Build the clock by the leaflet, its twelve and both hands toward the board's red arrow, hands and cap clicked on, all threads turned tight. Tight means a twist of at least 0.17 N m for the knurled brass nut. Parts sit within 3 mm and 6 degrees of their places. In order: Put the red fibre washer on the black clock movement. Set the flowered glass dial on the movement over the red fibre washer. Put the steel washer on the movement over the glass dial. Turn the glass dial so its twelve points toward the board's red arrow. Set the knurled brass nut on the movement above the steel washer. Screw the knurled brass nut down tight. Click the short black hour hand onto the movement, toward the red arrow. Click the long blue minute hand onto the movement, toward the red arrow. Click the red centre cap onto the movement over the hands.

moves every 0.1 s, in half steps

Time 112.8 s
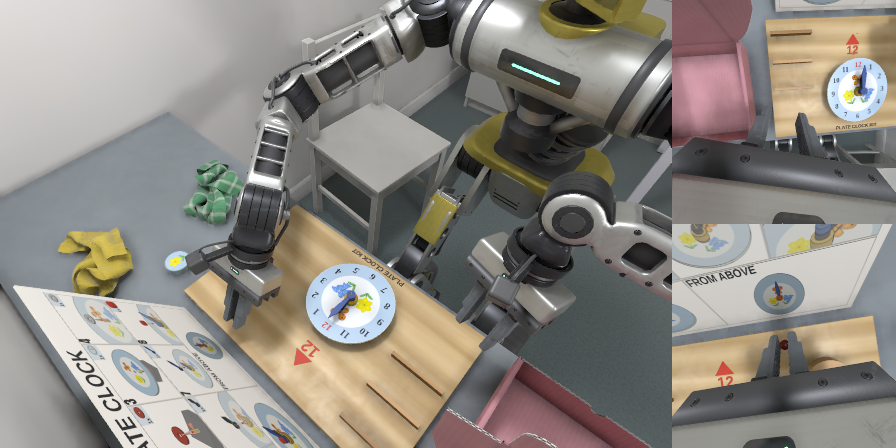C550 R454659329471589464422500563012e474614421 L541631311474595484448500586035e617589283

R589466516502492501500
R599478519502490499500
R602484520501490498500
R602490520501490498500
R602494520500490500500
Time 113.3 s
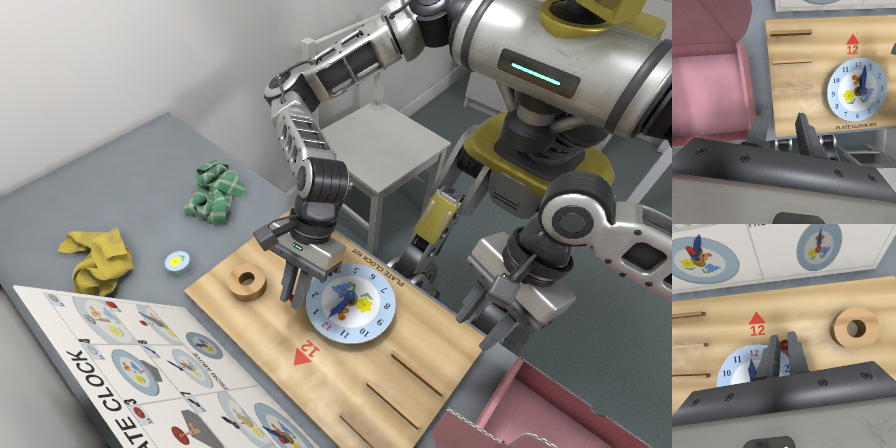C550 R479652334475589462417500556012e474615424 L541631311474595484448500586035e617589283

R599498519500492500500
R591502517501492498500
R567506512
R545508509500496500500
R522506504
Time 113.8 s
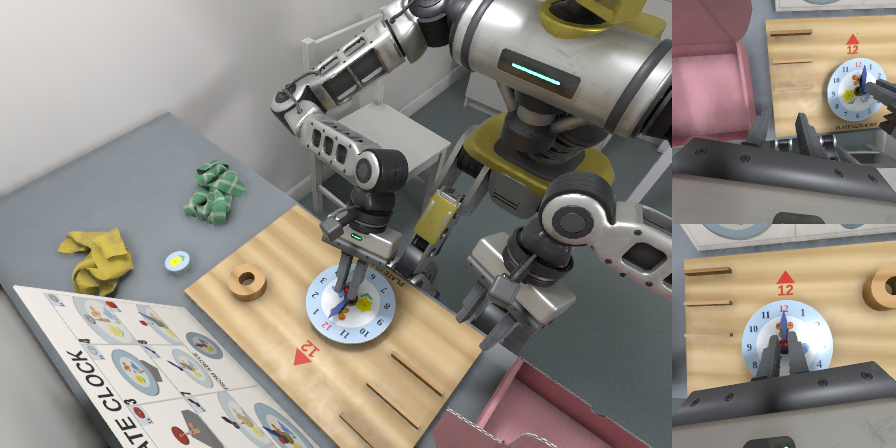C550 R500653338477589461414500551012e477620421 L541631311474595484448500586035e617589283

R508504502
hold
R498502499
hold
hold
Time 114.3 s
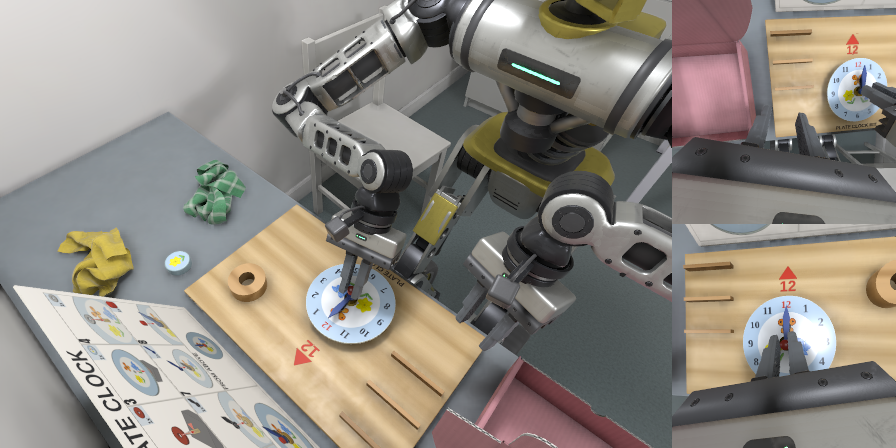C550 R500653339477589460414500551012e477620421 L541631311474595484448500586035e617589283

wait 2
R500502500
R500506500
R498508499
R498506499
R500504500
hold
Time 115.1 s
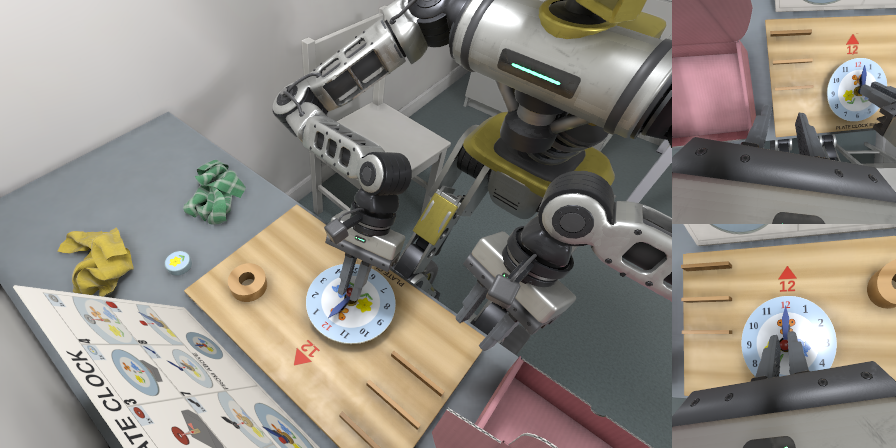C550 R500654339477589460414500551012e477620421 L541631311474595484448500586035e617589283

hold
hold
R503504503
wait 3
R502500501
hold
hold
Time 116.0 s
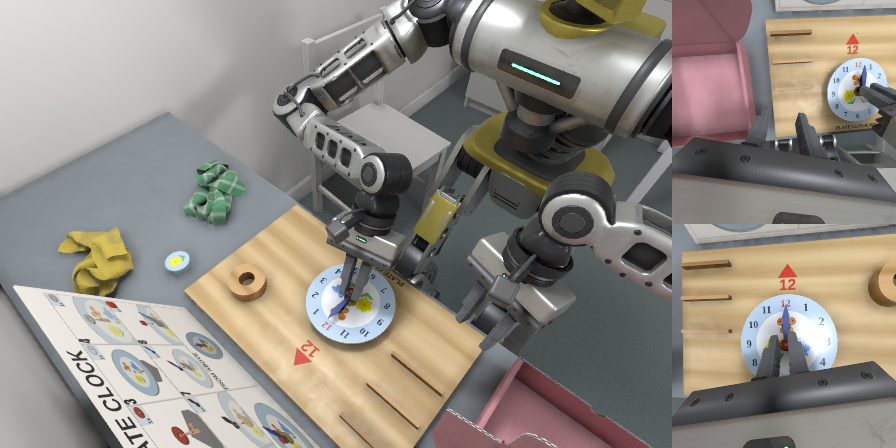C550 R500655339477589460414500551012e478621422 L541631311474595484448500586035e617589283

hold
R501502502
R502506501
R502510501
R500514500
R500520500502500499500
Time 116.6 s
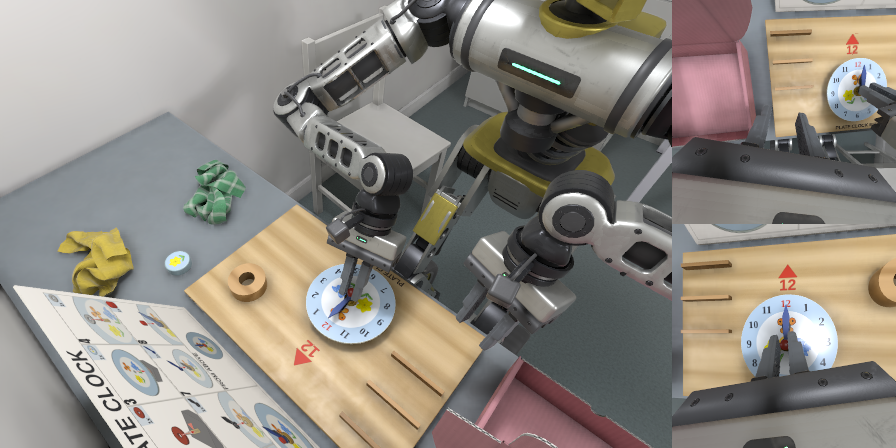C550 R500655339476588460414500551012e478621422 L541631311474595484448500586035e617589283

R500524500
R500528500
R500530500
hold
R499532502
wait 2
R500534500
R500538500
R499540502
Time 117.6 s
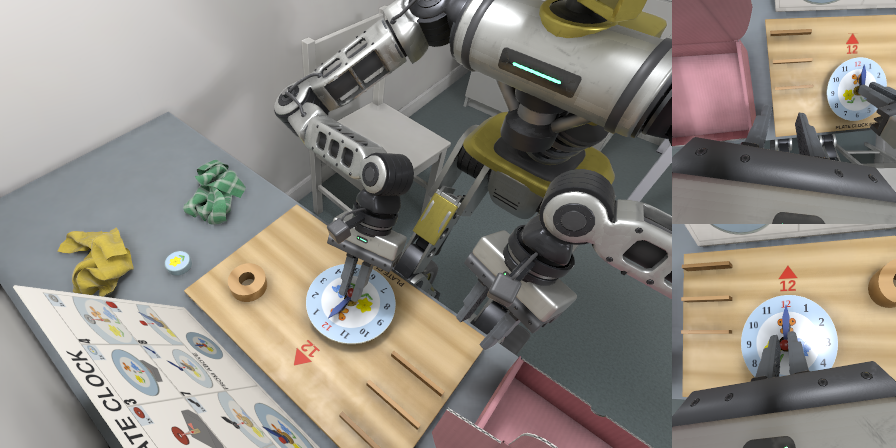C550 R500655339476588459414500551012e478621422 L541631311473595484448500586035e617589283

R499542502
hold
hold
R499520502
R499500502
R502496501
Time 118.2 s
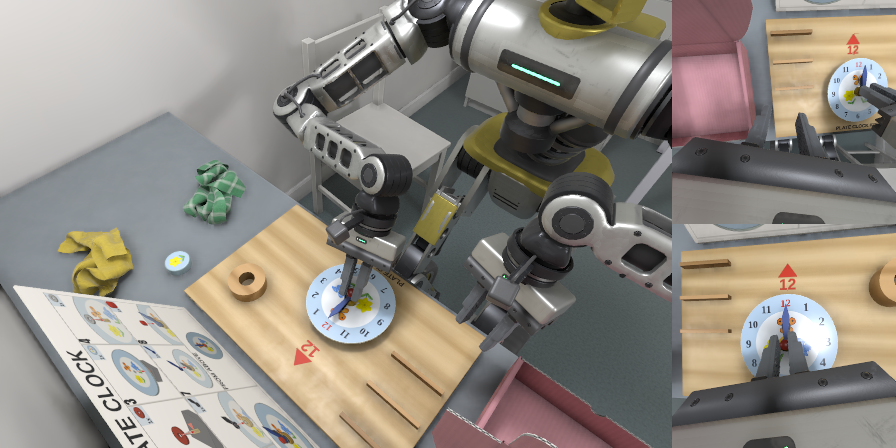C550 R500655339477589461414500551012e478621422 L541632311474595484448500586035e617589283

R500494500
hold
hold
hold
R500500500
R500504500500500500514
